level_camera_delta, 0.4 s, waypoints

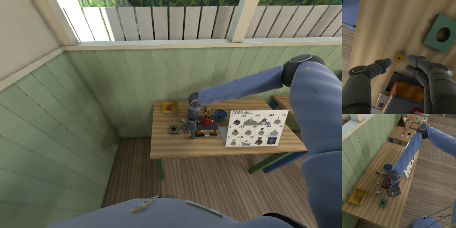R 139 796 502, -1 100 0, -39 0 92, 38, tips 0 -31 176, 15 30 178, -15 30 178. Base. Camera 1615, 0 74 67, 100 0 0

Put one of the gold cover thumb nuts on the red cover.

R501504499500500500501t500500500i500500500m500500500 B500500500
